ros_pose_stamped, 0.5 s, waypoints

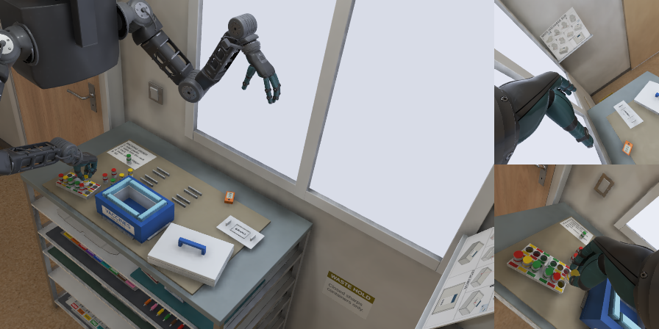R 85 -55 114, -4 0 -100, -23 97 1, 11, tips 15 33 124, 24 59 126, 6 60 125, -10 43 56. L 546 342 525, 0 0 -100, -100 0 0, 96, tips 15 12 123, 21 -106 124, 4 -106 125, -13 -107 122. Base. Camera 1332 -798 1270, -45 66 -60, 77 63 11
right_pose: {position: {x: 0.0847, y: -0.0550, z: 0.1143}, orientation: {x: 0.114, y: -0.993, z: -0.001, w: 0.021}}
right_gripper: {position: 0.0112}
right_thumb: {thumb_x: 0.0151, thumb_y: 0.0333, thumb_z: 0.1240}
right_index: {index_x: 0.0244, index_y: 0.0588, index_z: 0.1258}
right_middle: {middle_x: 0.0062, middle_y: 0.0603, middle_z: 0.1250}
right_ring: {ring_x: -0.0100, ring_y: 0.0427, ring_z: 0.0559}
left_pose: {position: {x: 0.5462, y: 0.3422, z: 0.5254}, orientation: {x: 0.707, y: -0.707, z: 0.000, w: 0.000}}
left_gripper: {position: 0.0960}
left_thumb: {thumb_x: 0.0150, thumb_y: 0.0120, thumb_z: 0.1231}
left_index: {index_x: 0.0211, index_y: -0.1057, index_z: 0.1242}
left_middle: {middle_x: 0.0040, middle_y: -0.1062, middle_z: 0.1253}
left_ring: {ring_x: -0.0126, ring_y: -0.1069, ring_z: 0.1215}
base: {forward: 0.0000, left: 0.0000, turn_left: 0.000}

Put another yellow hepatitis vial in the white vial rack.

right_pose: {position: {x: 0.0848, y: -0.0549, z: 0.0807}, orientation: {x: 0.115, y: -0.993, z: -0.009, w: 0.024}}
right_gripper: {position: 0.0000}
right_thumb: {thumb_x: 0.0163, thumb_y: 0.0444, thumb_z: 0.1209}
right_index: {index_x: 0.0229, index_y: 0.0524, index_z: 0.1236}
right_middle: {middle_x: 0.0058, middle_y: 0.0550, middle_z: 0.1228}
right_ring: {ring_x: -0.0100, ring_y: 0.0424, ring_z: 0.0562}
base: {forward: 0.0001, left: 0.0000, turn_left: 0.000}
